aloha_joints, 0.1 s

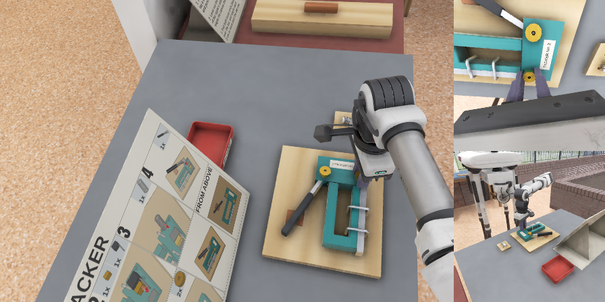R joints -64 109 79 129 69 87 -90, 598 -25 55, 0 0 -100, 40 -92 0, 20. Torso joints 534. Base. Camera 639 393 741, 28 -49 -83, -94 -33 -13
[-1.116, 1.895, 1.377, 2.244, 1.203, 1.518, -1.563, 0.18, 0.534, 0.000, 0.000, 0.000]

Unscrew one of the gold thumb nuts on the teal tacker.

[-1.118, 1.896, 1.379, 2.243, 1.208, 1.512, -2.041, 0.00, 0.534, 0.000, 0.000, 0.000]
